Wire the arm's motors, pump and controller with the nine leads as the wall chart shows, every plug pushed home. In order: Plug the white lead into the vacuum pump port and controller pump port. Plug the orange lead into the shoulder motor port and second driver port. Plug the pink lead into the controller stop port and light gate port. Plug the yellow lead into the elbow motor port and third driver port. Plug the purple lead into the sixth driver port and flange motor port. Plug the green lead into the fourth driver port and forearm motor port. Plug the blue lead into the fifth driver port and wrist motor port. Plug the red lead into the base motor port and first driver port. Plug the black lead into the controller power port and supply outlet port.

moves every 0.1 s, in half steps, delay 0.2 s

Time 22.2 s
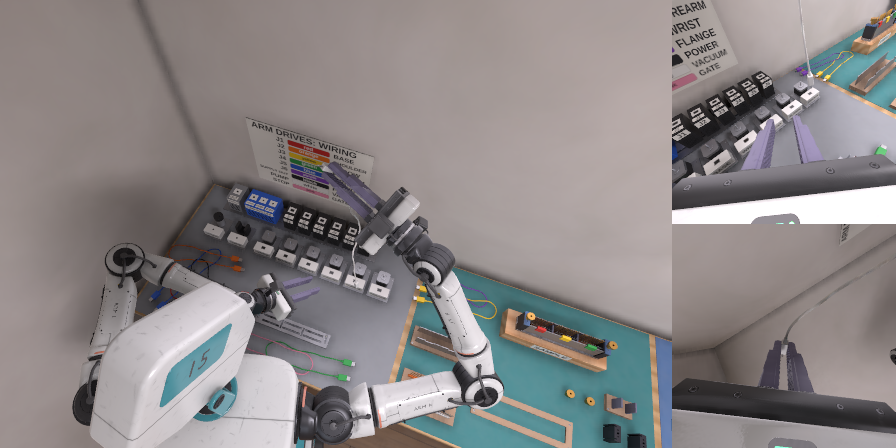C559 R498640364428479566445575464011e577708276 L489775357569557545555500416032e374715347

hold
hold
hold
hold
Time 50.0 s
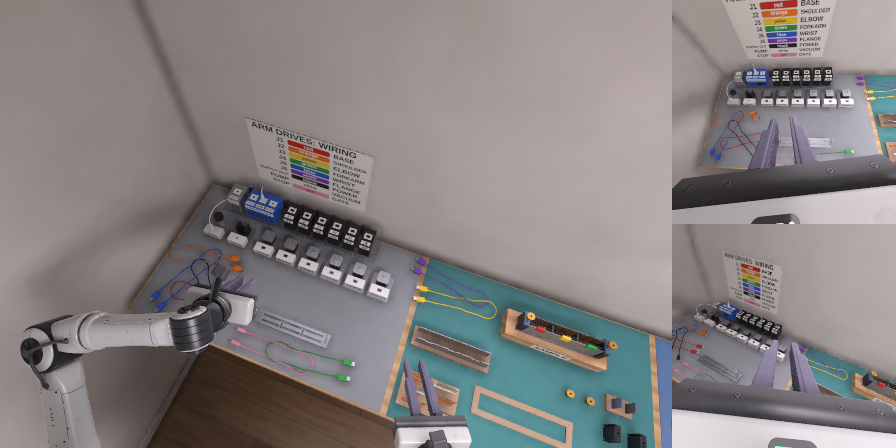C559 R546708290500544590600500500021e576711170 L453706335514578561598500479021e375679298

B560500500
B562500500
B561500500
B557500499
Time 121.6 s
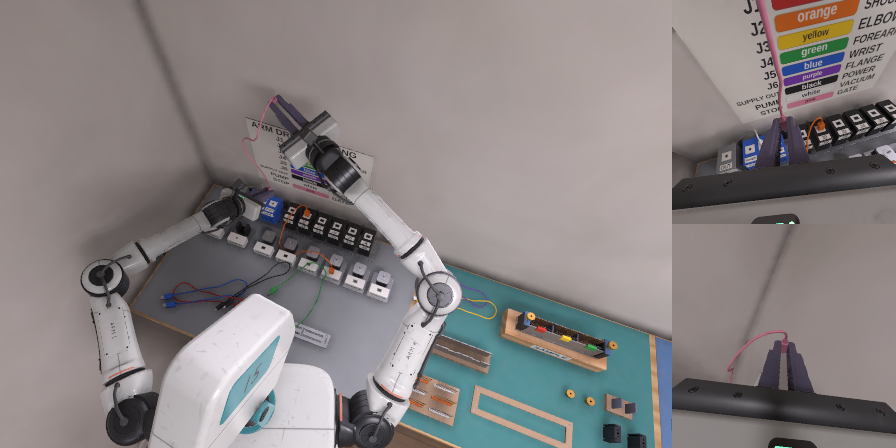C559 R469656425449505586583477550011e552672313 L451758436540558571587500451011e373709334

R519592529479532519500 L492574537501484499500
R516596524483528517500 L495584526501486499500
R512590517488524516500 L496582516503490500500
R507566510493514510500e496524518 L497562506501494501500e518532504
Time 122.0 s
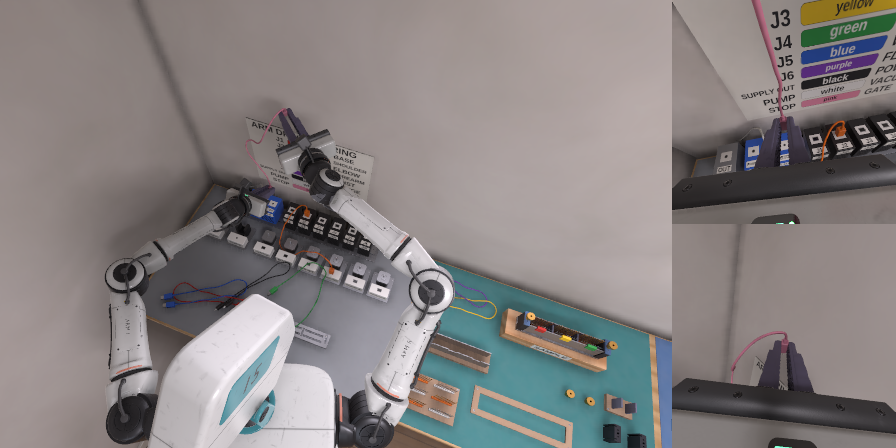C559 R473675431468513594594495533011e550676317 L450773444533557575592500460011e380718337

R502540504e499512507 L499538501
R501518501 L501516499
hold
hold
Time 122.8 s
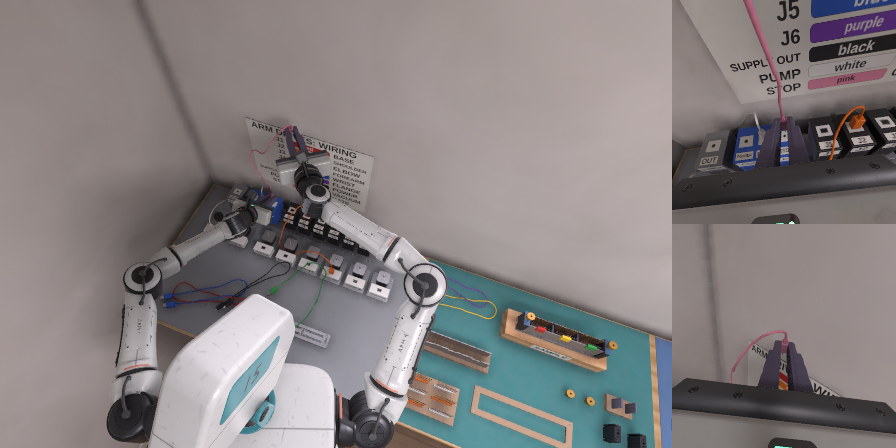C559 R474685433473514595596500527011e550680320 L449783445531557576593500463011e383723338

L493508502
L493510502
L497510500
L500510500
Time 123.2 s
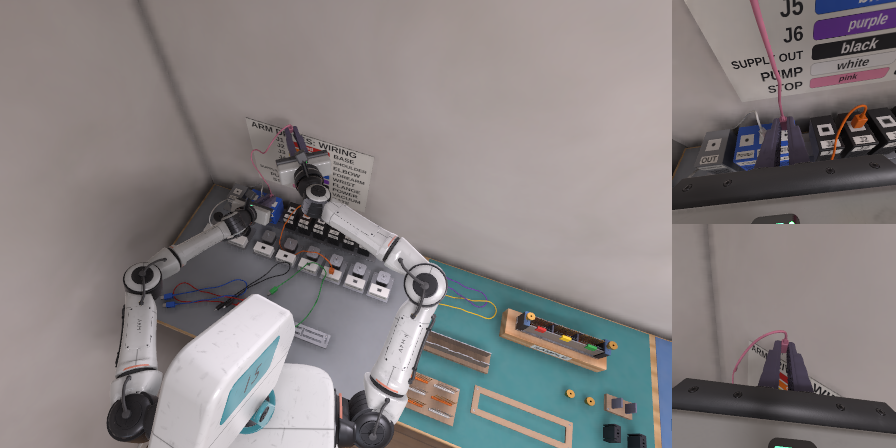C559 R474685433473514595596500527011e550679320 L448784445531557576593499463011e383724338

L500510500
L500512500
L500512500
L500512500
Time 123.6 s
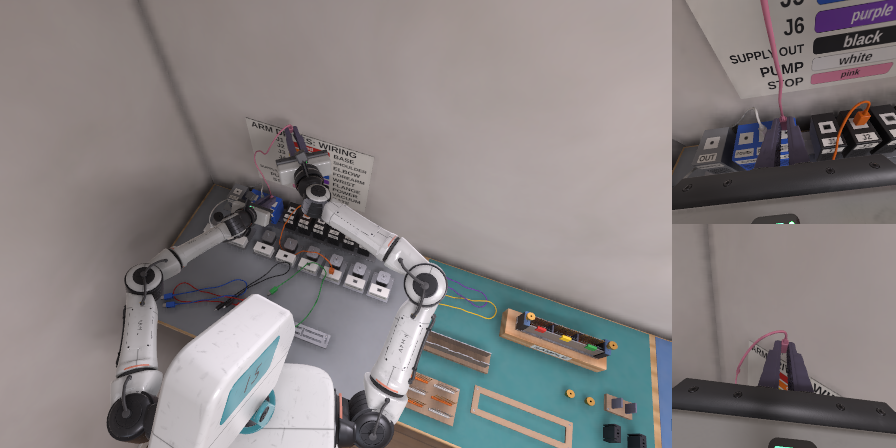C559 R474685433473514595596500527011e550679320 L448787445531558576593499463011e383725338

L500510500
L499514499
L499516499
R500502500 L499520499
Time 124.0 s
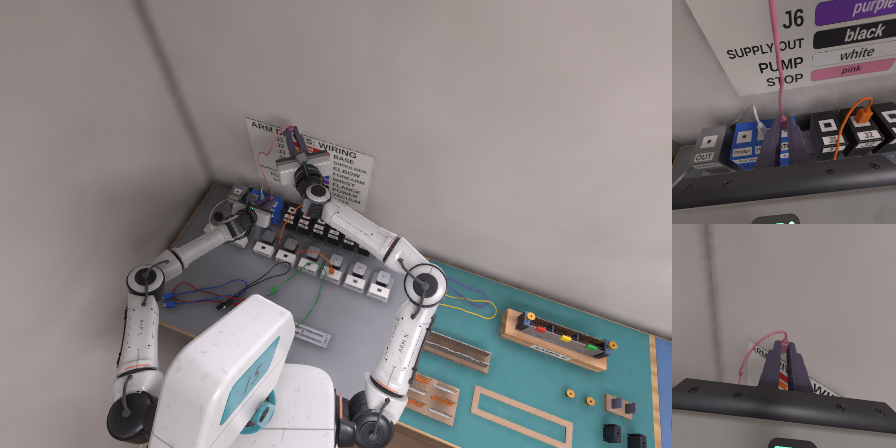C559 R474685432473514595596500527011e550679320 L448788446531557576593499462011e384727338

L499522499
L499522499
L499526499
L499530499
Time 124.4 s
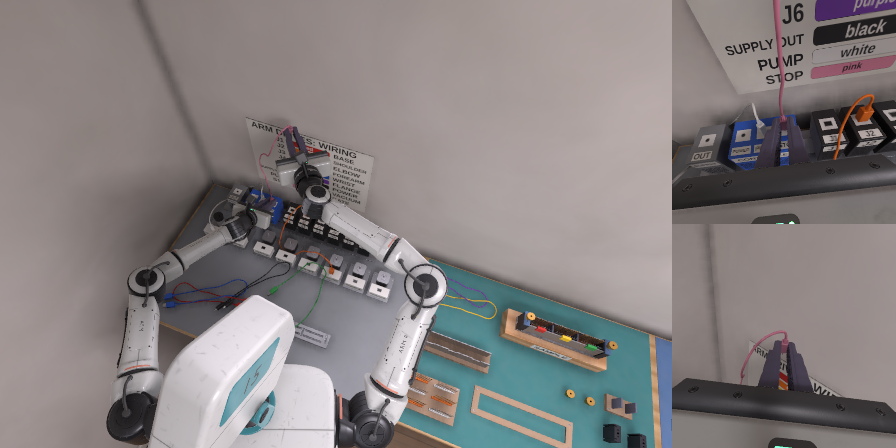C559 R474685432473514595596500527011e550680320 L448789445531556577593499462011e384728338

L499534499
L499536499
L499534499
L499540499
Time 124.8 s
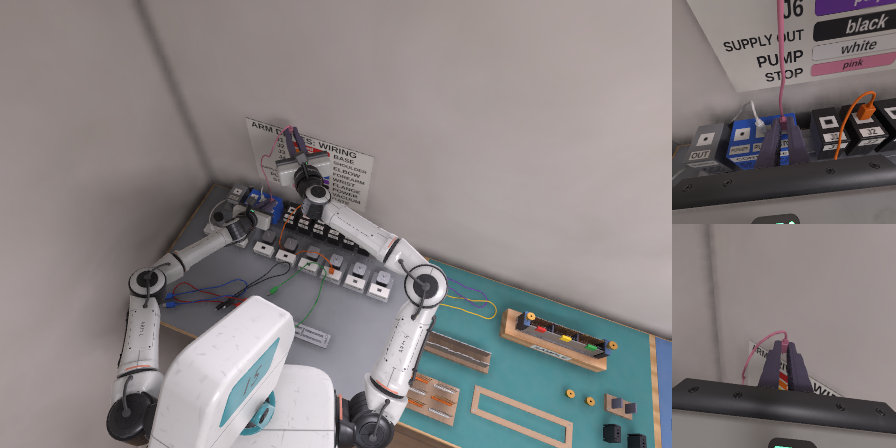C559 R474684432473514595596500527011e550680320 L448791445532555577593500462011e384730338

L499544499
L499550499
L499554499
L500506506497500500500
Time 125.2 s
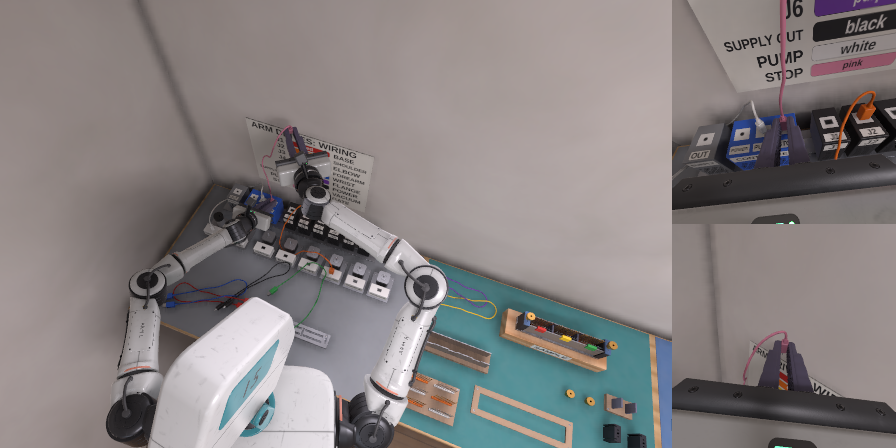C559 R474684431473514595596500527011e550680320 L449791446532554578593500462011e384731337

hold
hold
hold
hold
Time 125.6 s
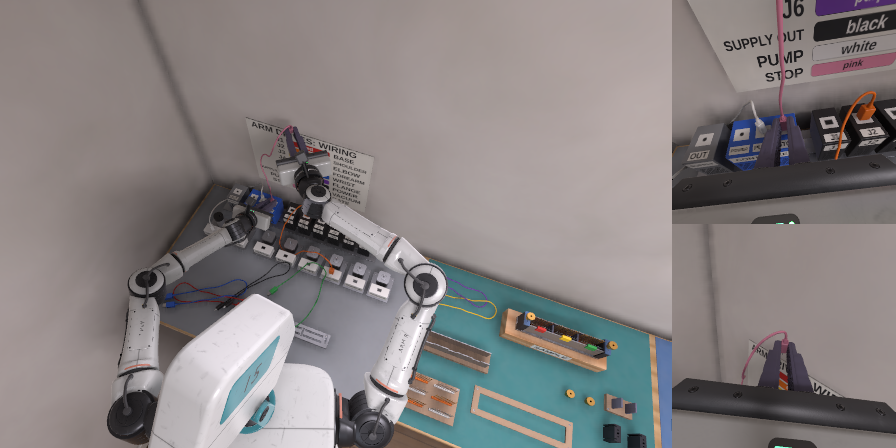C559 R474685432473514595596500527011e550680320 L449791446532555577593499462011e383731337

hold
hold
hold
hold
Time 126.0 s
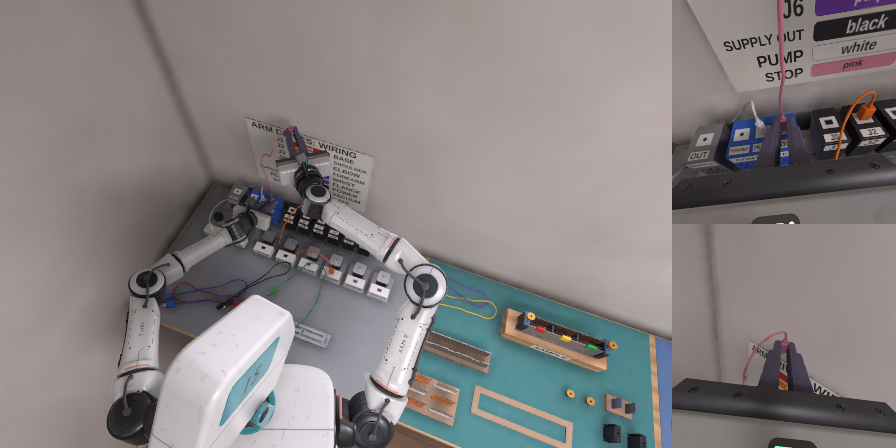C559 R474685432473514595596500527011e550680320 L449791446532555577593499462011e383730337

hold
hold
L501502501
hold
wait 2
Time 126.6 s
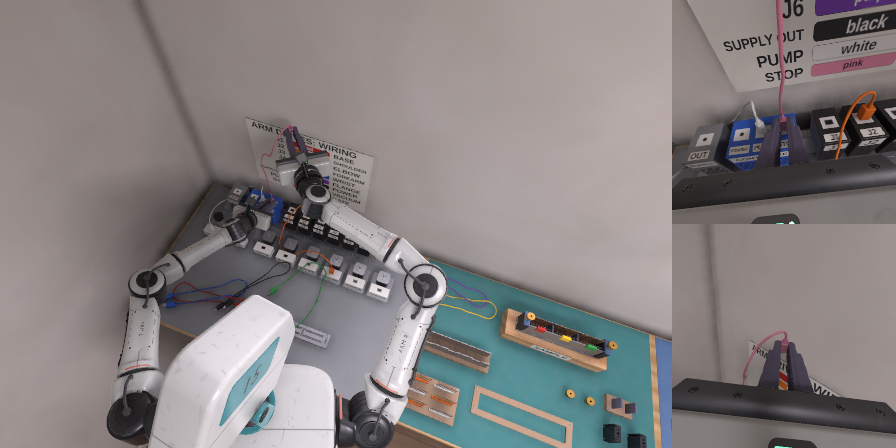C559 R474685432473514595596500527011e550680320 L449791446532555577593499462011e383730337

L500500500
hold
hold
hold
L500500500500500500510
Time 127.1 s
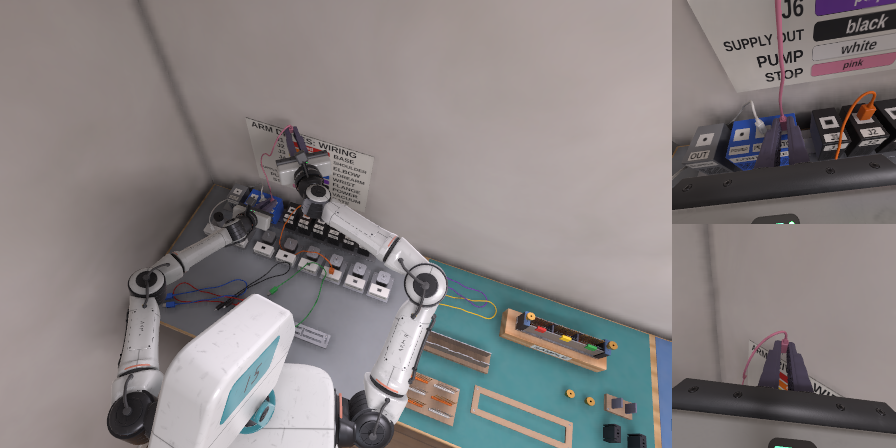C559 R474685432473514595596500527011e550680320 L449791446532555577593499462011e383731337

hold
hold
hold
hold
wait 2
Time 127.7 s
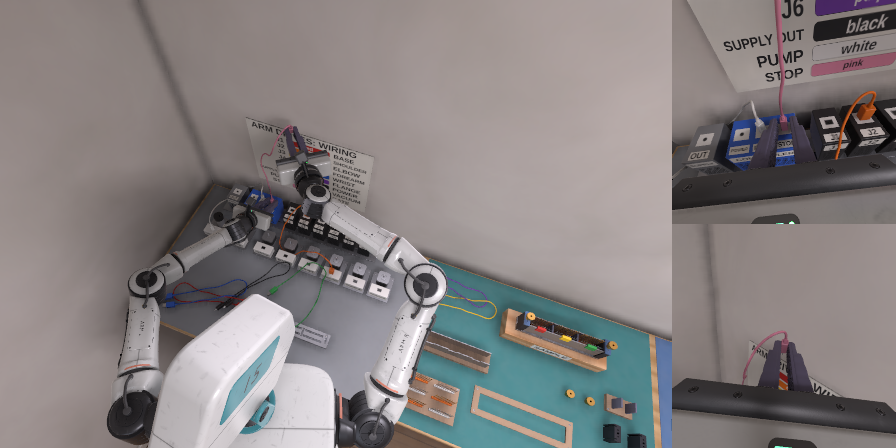C559 R474685432473514595596500527011e550680320 L449791446532555577593499462021e383731337

L496490493
L491474483
L484450468
R499502499 L479428455
R489518495499500499500 L476414453e439444480
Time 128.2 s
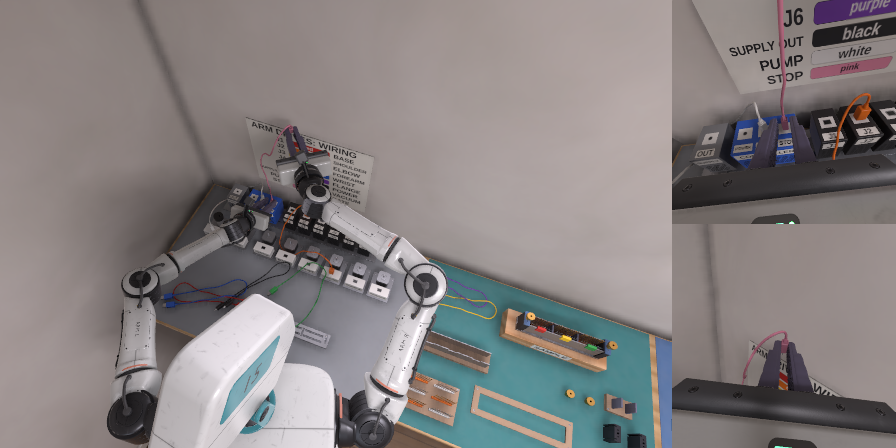C559 R474685432473514595596500527011e550680320 L447785442532555577593499462021e377728336

R476538488496498499500 L473412453
R457568479493494496500 L466416451
R438590469491492495500e482522519 L460424446
R430600467489492495500e474522522 L456428442
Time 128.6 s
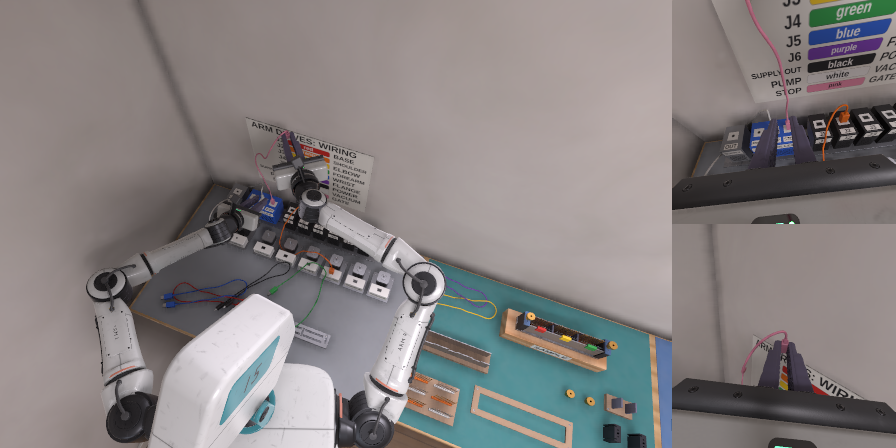C559 R467696429471519594595499530011e549682322 L439764430532554578593499462021e363716330

R428602465486490495500e471522522 L452432438
R430604464484488493500e469522521 L450434436
R433604464486486492500e467524521 L452436435
R433604464486486492500e462526522 L452436435
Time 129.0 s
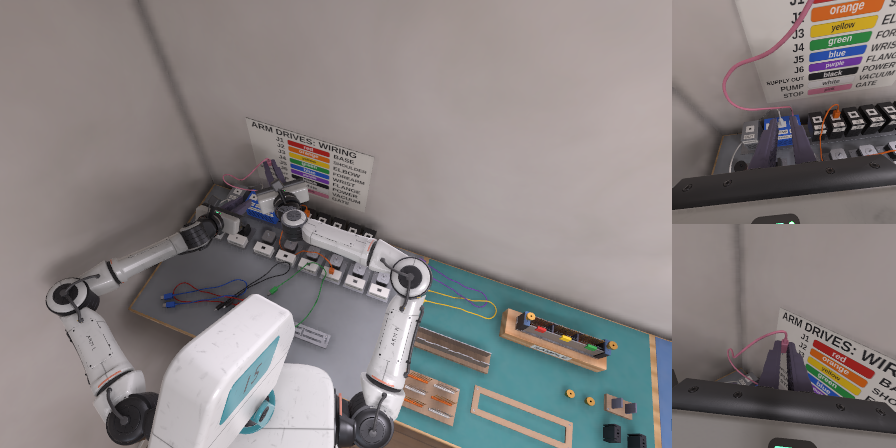C559 R453716422466528590593498536011e542687327 L430751418532554578593499462021e349709320

R431602462483486492500e460528522 L450436436
R431602462483486492500e455530521 L450436436
R431604462486486492500e451534520 L452436435
R431604462486486492500e450538518 L452436435
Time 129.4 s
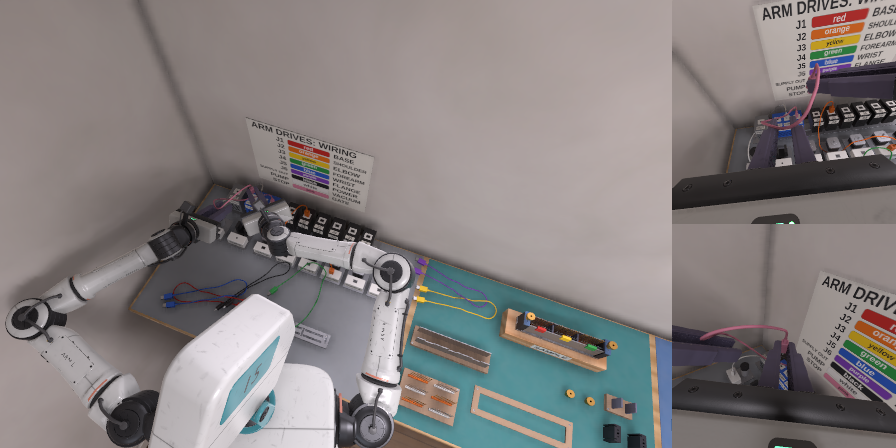C559 R438738414459540582589498546011e533693332 L419736404532554578593499462021e338705306

R431602462484486493500e448542517 L450436436
R433600464486486495500e445542514 L450436436
R433602464489488495500e444546510 L450438436
R438604466489488495500e444552507 L455440440
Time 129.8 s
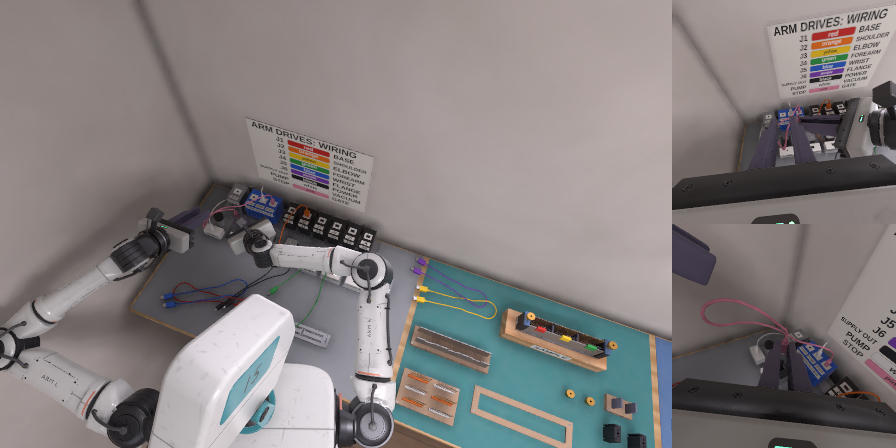C559 R423761406453551572583499555011e522702335 L408722390532554578593499462021e330704291

R445608470490490496500e449562504 L459446445
R467612488494494497500e459574503 L472462460
R489610509497496497500e473580499 L481476476
R508582544e484558496 L491488492
